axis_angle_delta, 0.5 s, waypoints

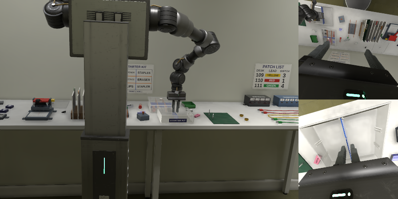R 406 -374 861, 0 0 -100, -12 99 0, 15. L 451 -81 1359, 0 0 -100, 0 100 0, 110. Base. Camera -1426 -158 1431, 96 -2 -27, -1 -100 4

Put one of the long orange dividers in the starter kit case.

right position: 1.5 5.7 3.9; rotation: 0.00 0.01 1.00 32.8
left position: 0.0 0.0 0.0
